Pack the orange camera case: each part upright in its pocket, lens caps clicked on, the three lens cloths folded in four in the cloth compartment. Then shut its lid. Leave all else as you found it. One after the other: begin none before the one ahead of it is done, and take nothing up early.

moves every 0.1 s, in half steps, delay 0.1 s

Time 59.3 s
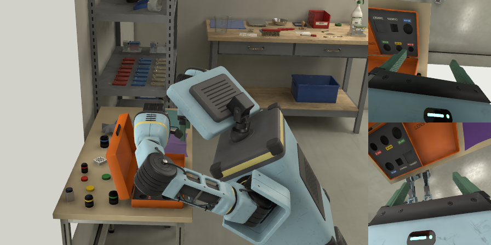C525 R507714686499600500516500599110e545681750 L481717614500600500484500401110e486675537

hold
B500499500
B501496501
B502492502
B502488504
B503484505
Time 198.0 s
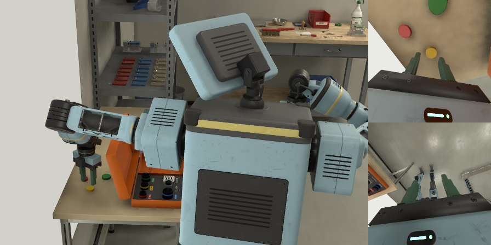C525 R605693643500600501598500481058e669672616 L413759656500600500582500443045e410657593

L504530501
L501526501
L499520501
L500512500
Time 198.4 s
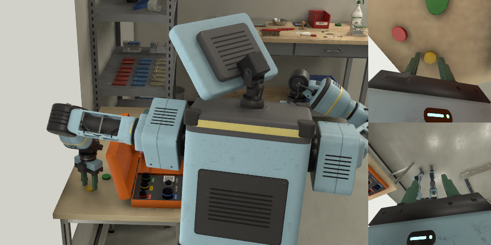C525 R605693643500600501598500481058e669672616 L414764656500600500582500443045e410661595

L500506500
hold
hold
L500500500
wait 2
L501500499500500500495
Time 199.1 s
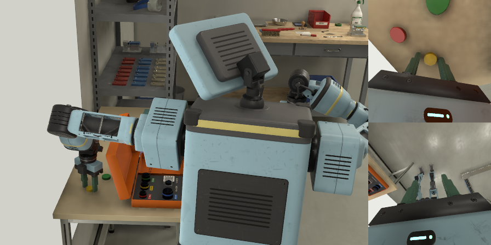C525 R605693643500600501598500481058e669672616 L414766656500600500582500443045e410663595

hold
L501500499500500500493
L500500500500500500493
L500500500500500500493
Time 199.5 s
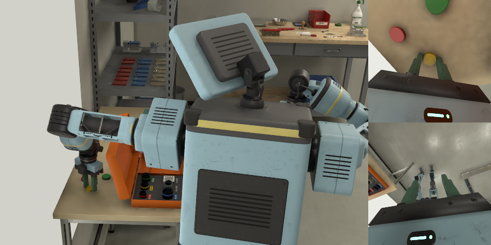C525 R605693643500600501598500481058e669672616 L414766656500600500582500443033e410662595

L500500500500500500493
hold
hold
L500500500500500500493
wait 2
L500492500
L500482500
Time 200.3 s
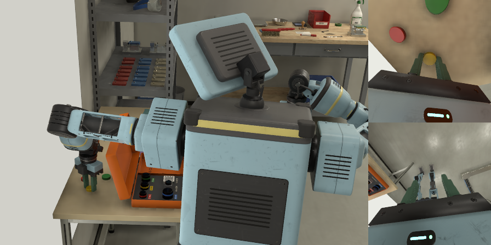C525 R605693643500600501598500481058e669672616 L414766656500600500582500443032e410662595

L497464500
L497446500
L496424502
L497412500
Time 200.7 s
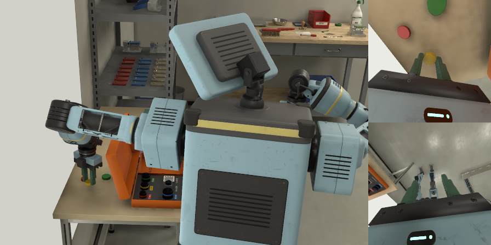C525 R605693643500600501598500481058e669672616 L414756656500600501582500443032e410658593

L497404500e500458467
L497402500
L496400499
L496402499
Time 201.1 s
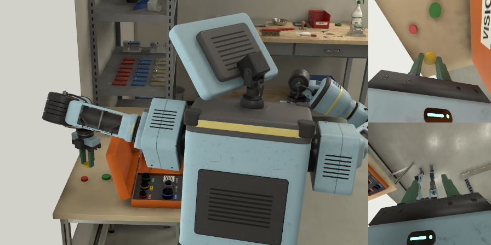C525 R605693643500600501598500481058e669672616 L413738657500600501582500443032e410648587

L499400501
L504400501499502499500
L519404503499506499500
L533410508500508500500
